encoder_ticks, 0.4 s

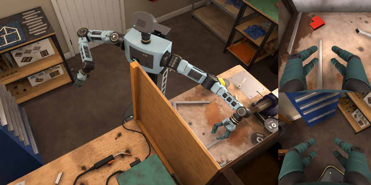R joints 56 80 -64 131 -133 97 14, 433 -389 95, 32 -47 -82, -82 -57 0, 46, tips 19 -31 131, 19 31 131, -19 31 131, -19 -31 131. L joints -34 62 65 57 101 -94 8, 302 684 98, 62 -35 -70, -49 -87 0, 35, tips 19 25 131, 19 -26 131, -19 -25 131, -19 25 131. Torso joints 738. Base. Camera 1078 597 1454, -48 -31 -82, -52 85 -2
2680,2953,1324,3533,534,3150,2203,46,19,-31,131,19,31,131,-19,31,131,-19,-31,131,1662,2751,2785,2694,3197,981,2133,35,19,25,131,19,-26,131,-19,-25,131,-19,25,131,738,0,0,2048

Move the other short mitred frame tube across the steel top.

2680,2957,1324,3536,534,3147,2204,45,19,-31,131,19,31,131,-19,31,131,-19,-31,131,1660,2748,2791,2699,3196,980,2135,34,19,25,131,19,-26,131,-19,-25,131,-19,25,131,738,27,8,2062
